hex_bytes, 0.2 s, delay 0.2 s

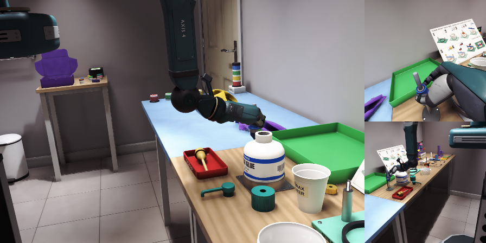R 187 289 935, 44 57 69, 85 0 -53, 12, tips 15 26 124, 16 62 126, 6 44 68. Base. Camera 414, -2 28 96, 100 7 0

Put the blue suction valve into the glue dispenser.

8F7801754800800800FFF80C8028058008008008018017E2800800800
